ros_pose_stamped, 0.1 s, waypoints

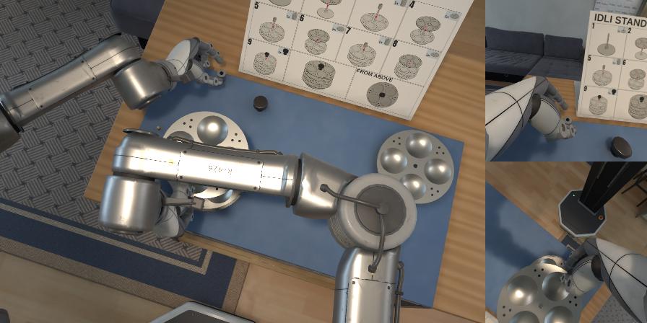R 475 106 174, 76 -3 -65, -65 -12 -75, 0, tips 19 49 129, 22 61 133, 9 61 131, -11 43 71. L 778 157 67, 21 -61 -77, -94 -33 1, 21, tips 14 -25 134, 16 -77 135, 7 -47 80, -11 -44 71. Base. Camera 314 -44 1039, 27 8 -96, 30 -95 0
right_pose: {position: {x: 0.4751, y: 0.1060, z: 0.1741}, orientation: {x: -0.678, y: 0.606, z: -0.321, w: 0.265}}
right_gripper: {position: 0.0000}
right_thumb: {thumb_x: 0.0187, thumb_y: 0.0488, thumb_z: 0.1294}
right_index: {index_x: 0.0223, index_y: 0.0613, index_z: 0.1329}
right_middle: {middle_x: 0.0091, middle_y: 0.0607, middle_z: 0.1309}
right_ring: {ring_x: -0.0106, ring_y: 0.0434, ring_z: 0.0713}
left_pose: {position: {x: 0.7778, y: 0.1572, z: 0.0667}, orientation: {x: 0.767, y: -0.543, z: 0.276, w: 0.201}}
left_gripper: {position: 0.0214}
left_thumb: {thumb_x: 0.0143, thumb_y: -0.0247, thumb_z: 0.1343}
left_index: {index_x: 0.0159, index_y: -0.0771, index_z: 0.1354}
left_middle: {middle_x: 0.0072, middle_y: -0.0475, middle_z: 0.0799}
left_ring: {ring_x: -0.0110, ring_y: -0.0437, ring_z: 0.0712}
base: {forward: 0.0000, left: 0.0000, turn_left: 0.000}

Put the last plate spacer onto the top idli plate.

right_pose: {position: {x: 0.4758, y: 0.1058, z: 0.1535}, orientation: {x: -0.679, y: 0.607, z: -0.319, w: 0.262}}
right_thumb: {thumb_x: 0.0263, thumb_y: 0.0812, thumb_z: 0.1069}
right_index: {index_x: 0.0214, index_y: 0.0448, index_z: 0.1251}
right_middle: {middle_x: 0.0049, middle_y: 0.0449, middle_z: 0.1216}
right_ring: {ring_x: -0.0106, ring_y: 0.0435, ring_z: 0.0718}
left_pose: {position: {x: 0.7838, y: 0.1572, z: 0.0352}, orientation: {x: 0.765, y: -0.547, z: 0.276, w: 0.201}}
left_gripper: {position: 0.0216}
left_thumb: {thumb_x: 0.0144, thumb_y: -0.0242, thumb_z: 0.1342}
left_index: {index_x: 0.0158, index_y: -0.0770, index_z: 0.1353}
left_middle: {middle_x: 0.0071, middle_y: -0.0475, middle_z: 0.0800}
left_ring: {ring_x: -0.0110, ring_y: -0.0438, ring_z: 0.0703}
base: {forward: -0.0005, left: 0.0008, turn_left: 0.000}
